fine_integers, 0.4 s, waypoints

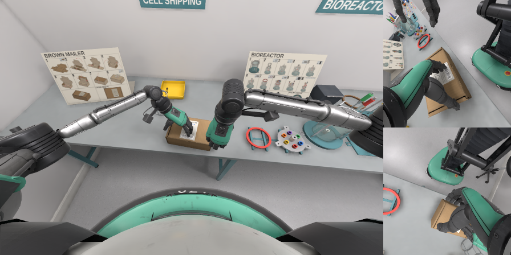R 346 -123 202, 60 -21 -77, -73 27 -63, 70, tips 15 4 124, 21 89 126, 4 89 125, -13 90 121, -28 92 108. L 411 69 105, -2 13 -99, 19 97 13, 96, tips 15 12 123, 21 -106 124, 4 -106 126, -13 -107 122, -28 -105 102. Base. Head 0 54. Camera 84 -1 624, 56 0 -83, 0 -100 0
34596,-12317,20239,-15153,21579,-7631,6982,1505,449,12449,2111,8929,12551,352,8932,12527,-1257,8958,12143,-2794,9194,10825,41139,6873,10521,-2909,-30862,-2053,9600,1475,1209,12297,2070,-10559,12387,382,-10639,12558,-1265,-10713,12171,-2819,-10468,10204,0,0,0,-3,9481

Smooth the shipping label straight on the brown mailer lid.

34691,-12287,20239,-15139,21599,-7723,6974,1511,459,12452,2107,8951,12549,356,8954,12529,-1254,8980,12142,-2781,9198,10864,41166,6946,9118,-2917,-30838,-2036,9600,1477,1211,12340,2074,-10578,12447,380,-10617,12561,-1259,-10727,12173,-2811,-10485,10213,5,-22,-1,-7,9481
